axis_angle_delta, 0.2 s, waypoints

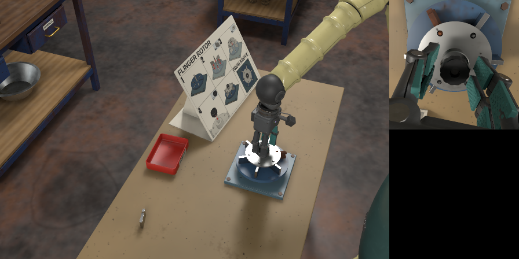R 553 -124 947, -1 0 -100, 22 98 0, 50. Base. Camera 362 902 2030, 28 -66 -70, -93 -37 -2

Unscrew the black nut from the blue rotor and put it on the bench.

position: 0.0 0.0 0.1; rotation: -0.01 0.00 -1.00 49.2
base: 0.1 0.0 0.0
